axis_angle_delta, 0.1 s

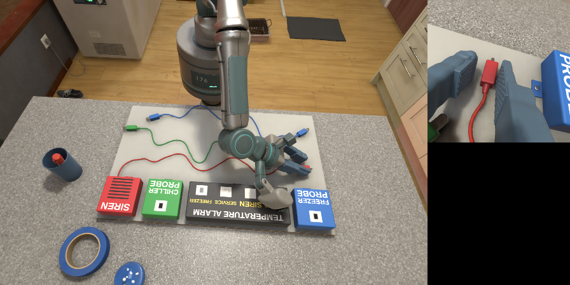R 621 396 941, -12 84 -53, 99 14 0, 27. Base. Camera 974 191 1574, -53 -10 -85, -20 98 1

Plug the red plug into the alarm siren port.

position: 0.0 0.1 -0.4; rotation: -0.77 0.63 -0.10 0.1; gripper: 0.0
base: 0.0 0.0 0.0
